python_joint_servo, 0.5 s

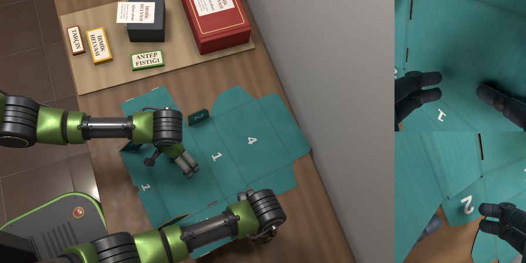R joints 7 33 49 -12 -84 -84, 654 -251 18, 9 46 -88, 18 86 47, 45, tips 0 -32 129, 12 31 131, -12 30 130. L joints -27 23 66 -8 -96 -47, 558 -59 14, 14 -46 -88, -24 84 -48, 41, tips 0 28 127, 12 -30 131, -12 -30 131. Torso joints 729. Base. Camera 433 -381 1208, 16 31 -94, 89 -46 0
right.servo_j([0.126, 0.583, 0.860, -0.209, -1.470, -1.470])
right.gripper.move(0.045)
right.move_thumb(0.000, -0.032, 0.129)
right.move_index(0.012, 0.031, 0.131)
right.move_middle(-0.012, 0.030, 0.130)
left.servo_j([-0.469, 0.399, 1.144, -0.147, -1.675, -0.822])
left.gripper.move(0.041)
left.move_thumb(0.000, 0.028, 0.127)
left.move_index(0.012, -0.030, 0.131)
left.move_middle(-0.012, -0.030, 0.131)
torso.move(0.729)
base.move(0.000, 0.000, 0.000)

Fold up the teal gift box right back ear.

right.servo_j([0.098, 0.574, 0.881, -0.210, -1.479, -1.444])
right.move_index(0.012, 0.030, 0.131)
right.move_middle(-0.012, 0.031, 0.130)
left.servo_j([-0.460, 0.397, 1.101, -0.127, -1.617, -0.828])
left.gripper.move(0.061)
left.move_thumb(0.000, 0.053, 0.134)
left.move_index(0.012, -0.031, 0.130)
left.move_middle(-0.012, -0.031, 0.130)
torso.move(0.727)
